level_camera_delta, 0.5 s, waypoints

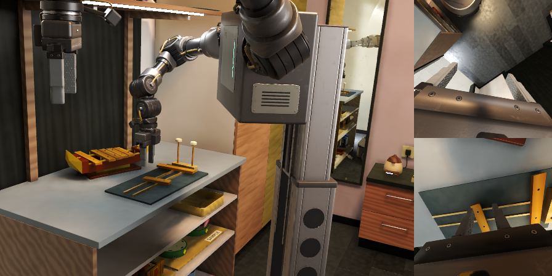R -202 504 1608, 0 100 0, 43 0 90, 41. L -247 121 776, 0 100 0, 13 0 -99, 110. Base. Camera 588, 1 24 97, 100 -5 0

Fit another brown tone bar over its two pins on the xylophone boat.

R528522462500489499500 L499500500500500500500 B500500500
